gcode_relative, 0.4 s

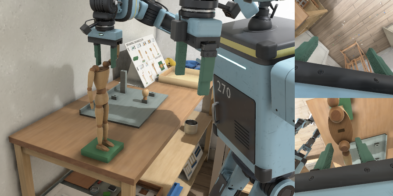R 488 -202 354, -2 -5 -100, 77 -63 1, 50. L 377 278 454, 0 0 -100, 0 100 0, 110. Base. Camera 607 781 634, -25 -89 -38, -97 26 4

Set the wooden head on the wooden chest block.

T1 G91 G1 X2.4 Y-1.7 Z26.3 A0.4 B-0.2 C0.0 S60.4
